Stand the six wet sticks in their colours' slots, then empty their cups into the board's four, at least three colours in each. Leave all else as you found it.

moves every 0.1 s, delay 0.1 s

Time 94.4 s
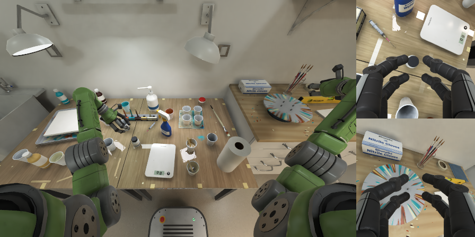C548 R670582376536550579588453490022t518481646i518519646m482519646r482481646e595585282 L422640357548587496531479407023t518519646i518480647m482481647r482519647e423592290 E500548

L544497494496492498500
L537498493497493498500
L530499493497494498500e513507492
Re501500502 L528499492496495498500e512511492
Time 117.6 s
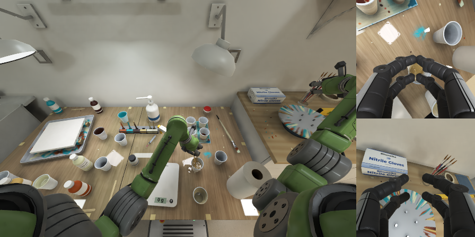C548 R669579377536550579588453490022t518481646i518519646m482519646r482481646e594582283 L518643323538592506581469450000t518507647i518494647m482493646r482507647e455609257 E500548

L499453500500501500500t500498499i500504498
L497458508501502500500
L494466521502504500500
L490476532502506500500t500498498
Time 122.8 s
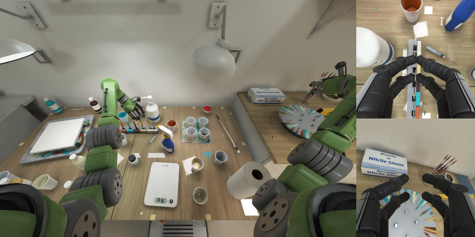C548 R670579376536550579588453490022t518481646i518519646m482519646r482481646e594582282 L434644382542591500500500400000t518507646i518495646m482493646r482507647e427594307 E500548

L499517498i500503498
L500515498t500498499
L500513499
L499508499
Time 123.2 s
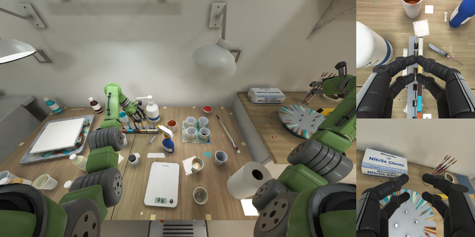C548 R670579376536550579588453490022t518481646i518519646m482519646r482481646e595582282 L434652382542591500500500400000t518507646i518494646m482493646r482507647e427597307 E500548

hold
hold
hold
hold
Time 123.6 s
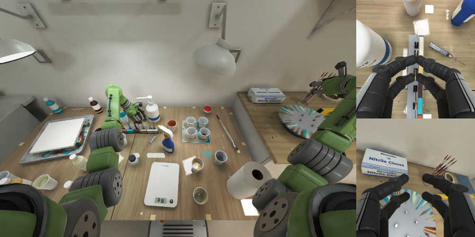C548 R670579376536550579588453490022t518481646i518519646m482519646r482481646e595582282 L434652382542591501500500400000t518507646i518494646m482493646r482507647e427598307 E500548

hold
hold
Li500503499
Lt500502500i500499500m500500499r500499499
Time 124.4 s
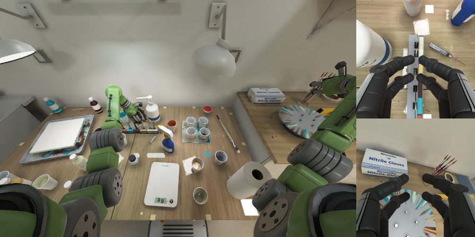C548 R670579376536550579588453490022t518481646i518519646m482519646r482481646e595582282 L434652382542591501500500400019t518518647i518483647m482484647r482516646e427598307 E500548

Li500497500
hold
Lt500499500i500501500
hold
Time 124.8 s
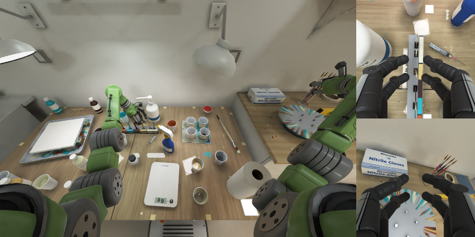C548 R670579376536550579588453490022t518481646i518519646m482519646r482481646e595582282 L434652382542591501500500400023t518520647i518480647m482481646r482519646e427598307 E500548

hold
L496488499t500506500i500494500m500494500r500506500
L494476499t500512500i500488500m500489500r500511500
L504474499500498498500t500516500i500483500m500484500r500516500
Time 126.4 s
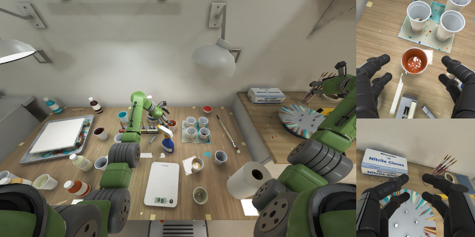C548 R670578376536550579588453490022t518481646i518519646m482519646r482481646e594581282 L476650383555582515526500404087t518552647i518448647m482448647r482552647e443607297 E500548

hold
L504510501t500498500i500501500m500502500r500498500e502497502
L510522503t500495500i500503500m500504500r500496500
L510527503t500491500i500509500m500510500r500490500
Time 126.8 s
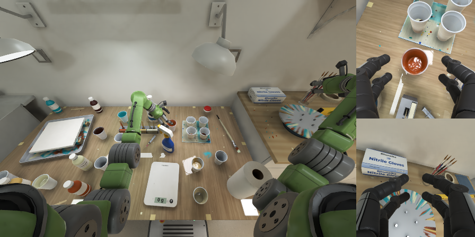C548 R670579376536550579588453490022t518481646i518519646m482519646r482481646e594581282 L479656384555582515526500403085t518550647i518449647m482450647r482551647e444608298 E500548

L508528502501500500500t500501500i500500499m500501500r500499500
L505526502t500503500i500499500
L503525500t500504500
L502521500i500499500
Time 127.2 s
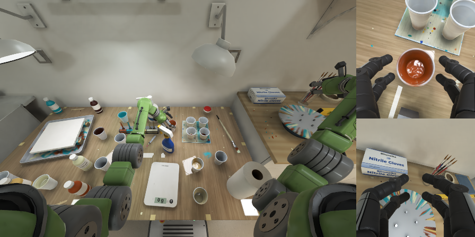C548 R670579376536550579588453490022t518481646i518519646m482519646r482481646e594581282 L481668385555582515526500403083t518550647i518451647m482452647r482549647e446611299 E500548

L502516499
L501508499
hold
L499499499
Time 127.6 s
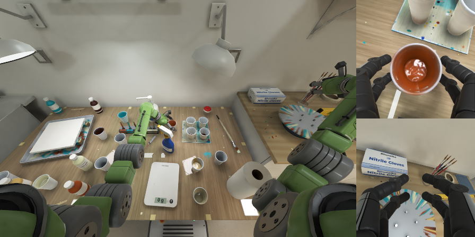C548 R670579376536550579588453490022t518481646i518519646m482519646r482481646e594581282 L482672385555582515526500403083t518549647i518451647m482451647r482549647e446612299 E500548

hold
Lt500496500i500503500m500503500r500497500
Lt500491500i500508500m500508500r500492500
Lt500488500i500512500m500512500r500488500
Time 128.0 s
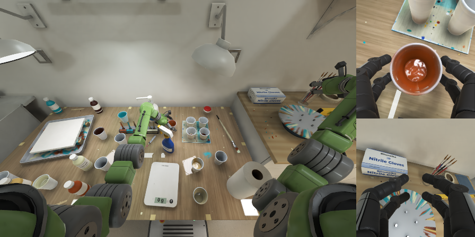C548 R670579376536550579588453490022t518481646i518519646m482519646r482481646e594581282 L482672385555582515526500403077t518546647i518453647m482453647r482547647e446612299 E500548

Li500512500m500512500r500488500
Lt500492500i500512500m500512500r500488500
Lt500490500i500512500m500512500r500488500
Lt500488500i500512500m500512500r500488500
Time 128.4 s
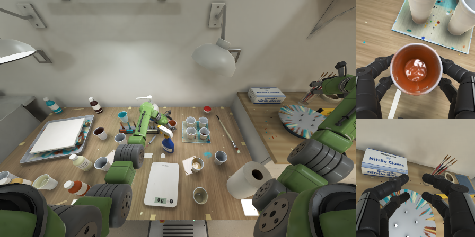C548 R670579376536550579588453490022t518481646i518519646m482519646r482481646e594581282 L482672385555582515526500403051t518534647i518467647m482468647r482533647e446612299 E500548

Lt500497500i500502500m500502500r500498500
Lt500498499i500507498m500504499r500496499
Li500509497m500505498r500496498
Li500508498
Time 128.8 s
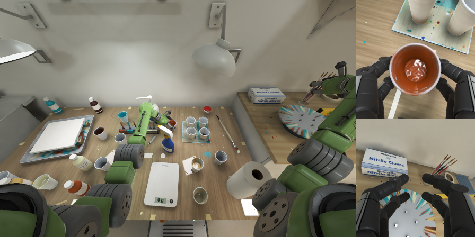C548 R670579376536550579588453490022t518481646i518519646m482519646r482481646e594581282 L482672385555582515526500403046t518532647i518469647m482471647r482530647e446612299 E500548

Lt500497499i500506499m500503499
hold
hold
L499487499
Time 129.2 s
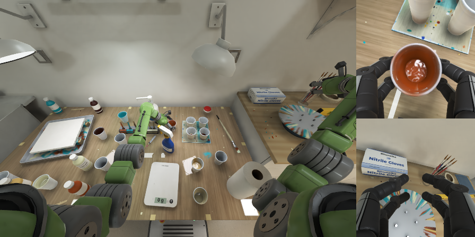C548 R670579376536550579588453490022t518481646i518519646m482519646r482481646e594581282 L482672385555582515526500403045t518531646i518470646m482472646r482529646e446612299 E500548

L500473499
L503461498500501500500
L507456497500502500500
L515455497500504500500
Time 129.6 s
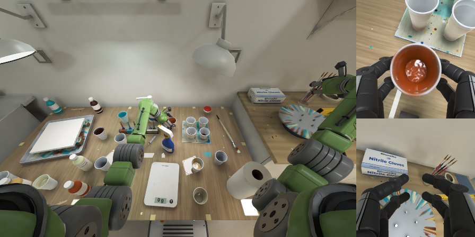C548 R670579376536550579588453490022t518481646i518519646m482519646r482481646e594581282 L484658385555582515525501403045t518531646i518470646m482472646r482529646e447608298 E500548

L522460497501506501500
L524470497502507501500
L524480497502507501500
L524487496503506502500
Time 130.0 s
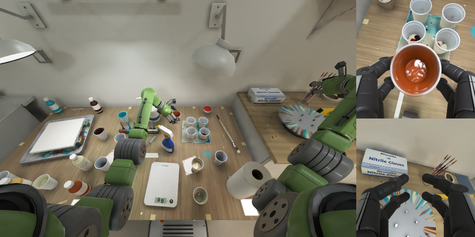C548 R670579376536550579588453490022t518481646i518519646m482519646r482481646e594581282 L492645384555582512517503402045t518531646i518470646m482472646r482529646e451602300 E500548

L525491496504506503500
L530494494506508504500
L533496494508509505500
L528498494507507505500
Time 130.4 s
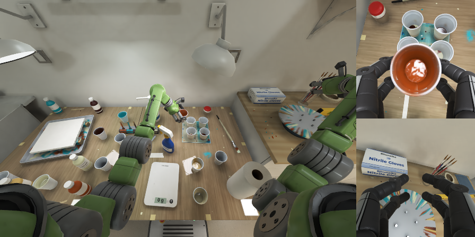C548 R670579376536550579588453490022t518481646i518519646m482519646r482481646e594581282 L505642383552585512506511401045t518531646i518470646m482472646r482529646e458601300 E500548

L522499495506505504500
L521500494507505505500
L523500494508506506500
L522500494508506506500
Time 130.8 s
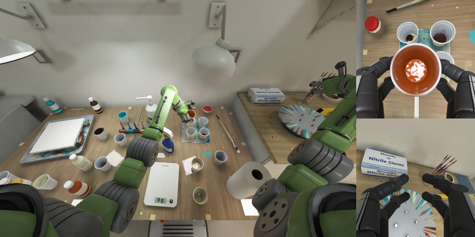C548 R669579376536550579588453490022t518481646i518519646m482519646r482481646e594581282 L517643381545587518495522403045t518531646i518470646m482472646r482529646e464602297 E500548

L519500494508505506500
L521500493509505507500
L523499493510505508500
L521500493510504508500
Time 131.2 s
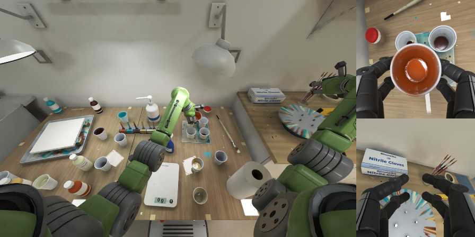C548 R669579376536550579588453490022t518481646i518519646m482519646r482481646e594581282 L525643379539589525485532407045t518531646i518470646m482472646r482529646e470604294 E500548

L517500494511503508500
L512504495514503509500
L507507496516502510500
L503508496515501509500
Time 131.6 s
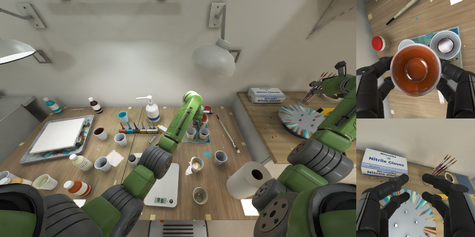C548 R669579376536550579588453490022t518481646i518519646m482519646r482481646e594581282 L532644378528588539475546415045t518531646i518470646m482472646r482529646e475609288 E500548

L500505497512500506500
L499503498506500503500
L499501499502500501500
hold
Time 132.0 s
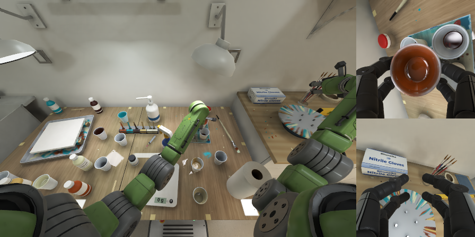C548 R669579376536550579588453490022t518481646i518519646m482519646r482481646e594581282 L532647378522583551471555422045t518531646i518470646m482472646r482529646e476613284 E500548

Lr500496500
hold
hold
hold
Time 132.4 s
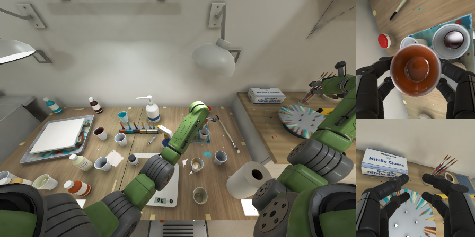C548 R669579376536550579588453490022t518481646i518519646m482519646r482481646e594581282 L532647378522583551471555422045t518531646i518470646m482472646r482529646e475613284 E500548

hold
hold
hold
hold
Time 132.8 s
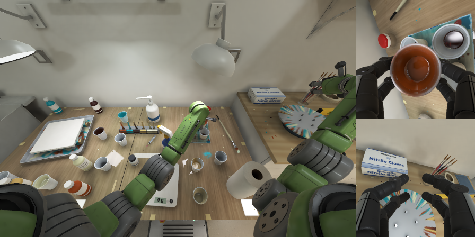C548 R669579376536550579588453490022t518481646i518519646m482519646r482481646e594581282 L532647378522583551471555422045t518531646i518470646m482472646r482529646e476613284 E500548

hold
L500500498507500504500
L500502497514499509500
L501503496517499510500
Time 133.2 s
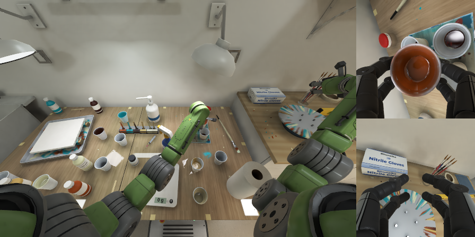C548 R669579376536550579588453490022t518481646i518519646m482519646r482481646e594581282 L532647378516579559468561427045t518531646i518470646m482472646r482529646e476616280 E500548

L502502496517500510500
L501503495517500510500
L501503495517500510500
L501505494517500510500
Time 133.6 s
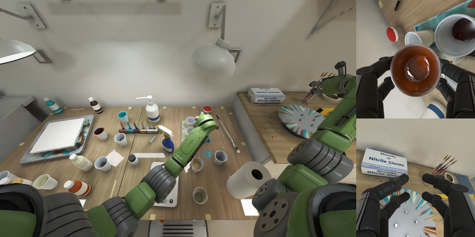C548 R669579376536550579588453490022t518481646i518519646m482519646r482481646e594581282 L533648377505564577458571444045t518531646i518470646m482472646r482529646e477622273 E500548

L502505494517500509500
L502503494514500507500t500495499i500508498m500506499r500493498
L501500496510500505500
L500499498506500503500
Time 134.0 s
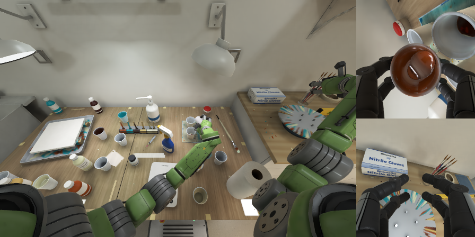C548 R669579377536550579588453490022t518481646i518519646m482519646r482481646e594581282 L534649375500549587450576458044t518531646i518470646m482472646r482529646e477626268 E500548

hold
hold
hold
hold
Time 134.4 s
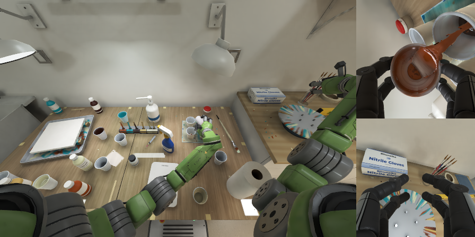C548 R669579377536550579588453490022t518481646i518519646m482519646r482481646e594581282 L534649375499546589449576460044t518530646i518470646m482473646r482529646e477627268 E500548

hold
hold
hold
L498500499499500499500
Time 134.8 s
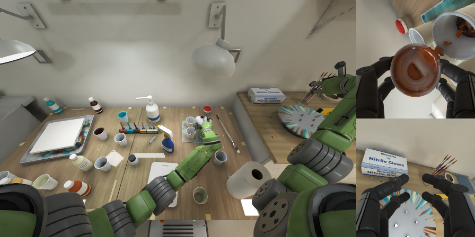C548 R669579377536550579588453490022t518481646i518519646m482519646r482481646e594581282 L534649375499546589449576460044t518530646i518471646m482473646r482529646e477627268 E500548

L498500500496500498500
L497497502490500495500
L496493504485500491500
L496492505483500489500
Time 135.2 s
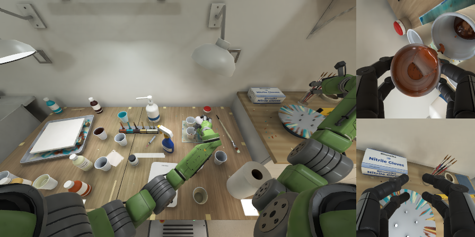C548 R669579377536550579588453490022t518481646i518519646m482519646r482481646e594581282 L533649376502554584453574453044t518530646i518471646m482473646r482529646e477624271 E500548

L496494504482500489500e502486519
L497495503481500489500e502486521
L497495503481500489500
L497495502483500490500
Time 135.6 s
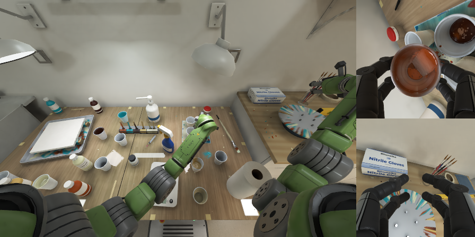C548 R669579377536550579588453490022t518481646i518519646m482519646r482481646e594581282 L532647378514576564466564431044t518530646i518471646m482473646r482529646e477618279 E500548

L497496501485500492500
L498497500491500495500
hold
hold
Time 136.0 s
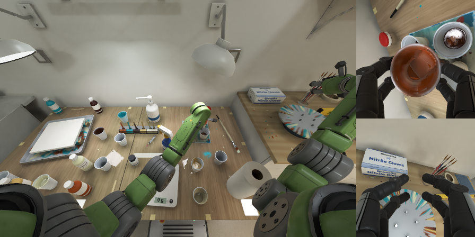C548 R669579376536550579588453490022t518481646i518519646m482519646r482481646e594581282 L532647378520583553471556423044t518530646i518471646m482473646r482529646e476614283 E500548

hold
hold
hold
hold
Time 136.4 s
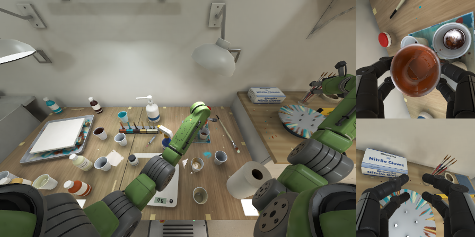C548 R669579376536550579588453490022t518481646i518519646m482519646r482481646e594581282 L532647378520583553471556423044t518530646i518471646m482473646r482529646e476614284 E500548

hold
hold
hold
hold
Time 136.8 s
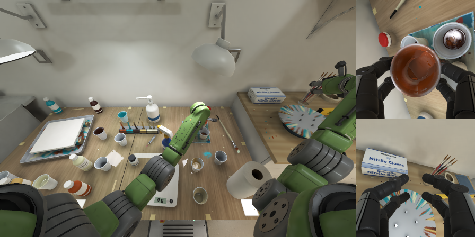C548 R669579376536550579588453490022t518481646i518519646m482519646r482481646e594581282 L532647378520583553471556423044t518530646i518471646m482473646r482529646e476614284 E500548

hold
hold
hold
L488497499e494496499
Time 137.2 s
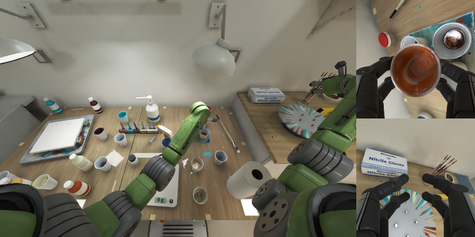C548 R669579376536550579588453490022t518481646i518519646m482519646r482481646e594581282 L532647378520583553471556423044t518530646i518471646m482473646r482529646e476614283 E500548

L476496499499501499500
L466497498500501499500
L460500498502500501500
L464502498507500504500
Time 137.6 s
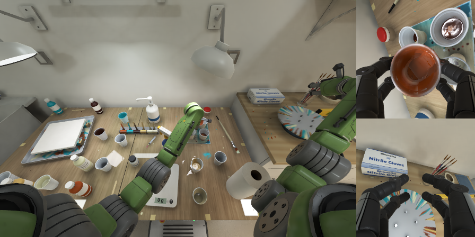C548 R669581376536550579588453490022t518481646i518519646m482519646r482481646e593583282 L519648378520582553470557423044t518530646i518471646m482473646r482529646e469618280 E500548

L473504497511500507500
L486504496514500508500
L494502496516499509500
L499503495517499510500
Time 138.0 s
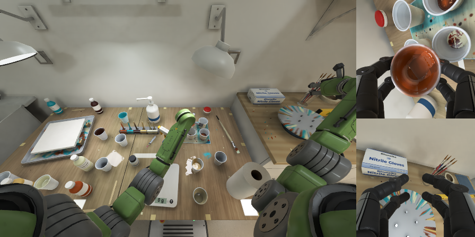C548 R669581376536550579588453490022t518481646i518519646m482519646r482481646e594582282 L512649377511572568463567435044t518530646i518471646m482473646r482529646e465625271 E500548

L501504495518500510500
L502504495518500510500
L502505494517500510500
L502502494517500509500
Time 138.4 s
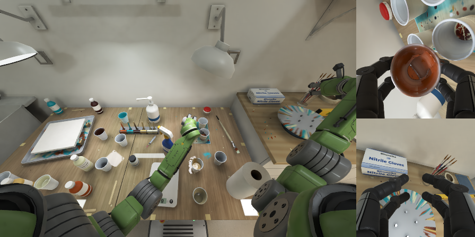C548 R669581377536550579588453490022t518481646i518519646m482519646r482481646e594582282 L512651376502554584452575454044t518530646i518471646m482473646r482529646e464631263 E500548

L501500494517500509500
L502497493518500510500
L503495493518500510500
L503493493517500510500
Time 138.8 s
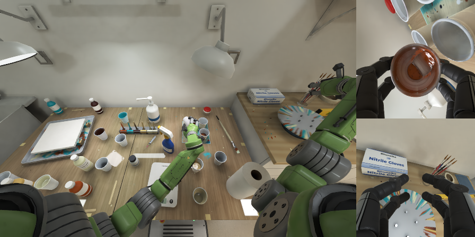C548 R669581377536550579588453490022t518481646i518519646m482519646r482481646e594582282 L513650374496533594443576471044t518530646i518471646m482473646r482529646e463636258 E500548

L502493493517499509500
L502494493516500509500
L502495494514500508500
L501497496509500505500
